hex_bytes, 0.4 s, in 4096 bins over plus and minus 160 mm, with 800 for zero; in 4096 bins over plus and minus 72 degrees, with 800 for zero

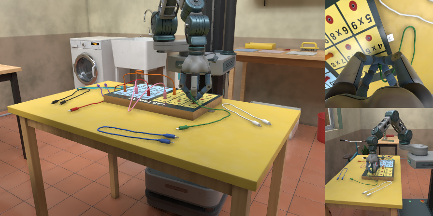R 123 286 1033, 0 100 0, -20 0 -98, 10, tips 0 -10 154, 10 0 153, 0 19 157, -14 0 155. Base. Camera 349, 0 31 95, 100 1 0

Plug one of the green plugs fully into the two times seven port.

8117F8804800800800FFF800800800800800800800800800800800800800800800
